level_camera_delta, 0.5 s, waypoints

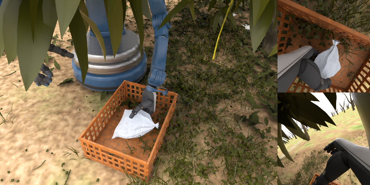R -311 399 645, 86 46 -20, -20 -5 -98, 136, tips 21 -15 175, 30 148 177, 6 149 178, -18 150 173, -40 147 146. L -27 845 763, -73 43 -53, -35 -90 -26, 91, tips 21 -22 176, 29 -137 180, 7 -132 179, -19 -127 173, -39 -129 154. Camera 956, -1 64 76, 100 1 0

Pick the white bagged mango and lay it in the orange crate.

R500500500500500500500 L527397521500500500545t501536500i501485496m498484499r501479500l500485494
